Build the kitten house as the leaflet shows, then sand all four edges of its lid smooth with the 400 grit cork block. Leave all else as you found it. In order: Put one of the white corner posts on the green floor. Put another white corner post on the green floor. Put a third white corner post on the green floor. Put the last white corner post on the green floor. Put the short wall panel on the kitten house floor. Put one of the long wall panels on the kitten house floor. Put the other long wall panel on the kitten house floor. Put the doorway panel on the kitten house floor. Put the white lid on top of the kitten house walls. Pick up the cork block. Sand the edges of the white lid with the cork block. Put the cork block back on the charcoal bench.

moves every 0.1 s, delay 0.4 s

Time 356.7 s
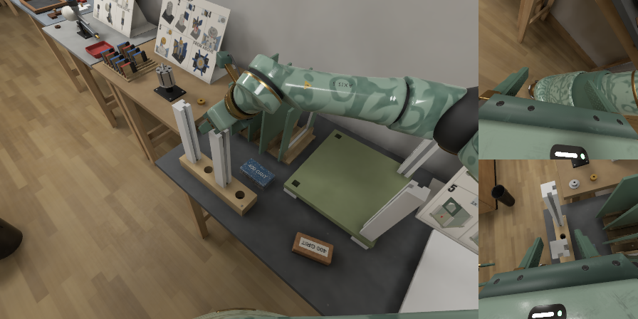C553 R484599353452576543567499575062e580556308 L414685245554562557584460464110e400588183 E498552

R500509500
hold
hold
R500499499500499500460
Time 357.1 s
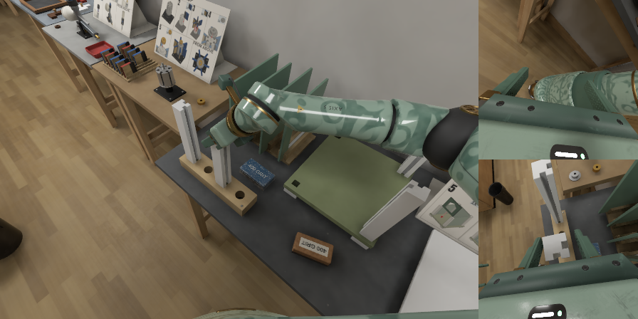C553 R484610353452576544567499575062e580563306 L414685245554562557584460464110e400588183 E498552

R500499500500499500460
R500500500501500500460
R500500500501501500490
R500500500500500500490
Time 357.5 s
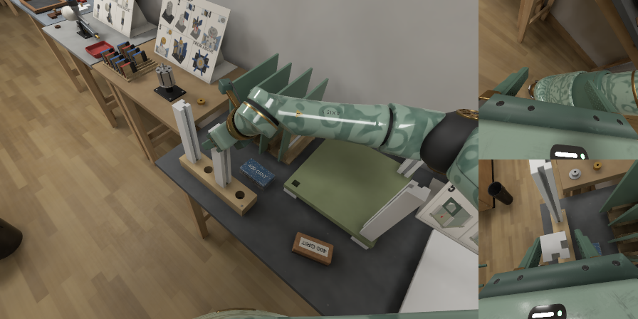C553 R484612353452576543566499575041e580565306 L414685245554562557584460464110e400588183 E498552

R500500500500500500490
hold
hold
hold
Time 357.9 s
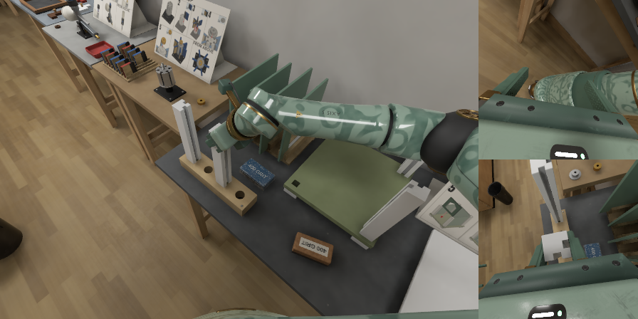C553 R484612353452576544566499575036e580565306 L414685245554562557584460464110e400588183 E498552

hold
R500488500
R500476500
R500467500
R503466500
R516470500
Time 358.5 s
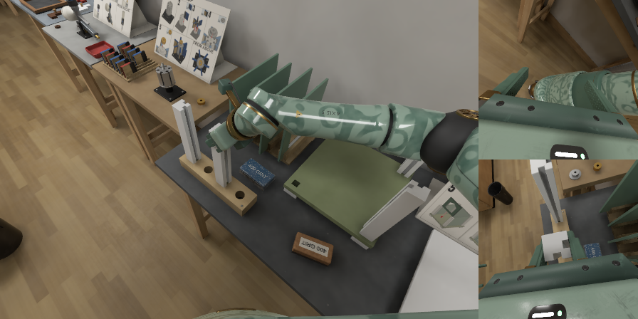C553 R484611353452576544566499575036e580564306 L414685245554562557584460464110e400588182 E498552

R531479499
R544489499
R550496499
R552500498
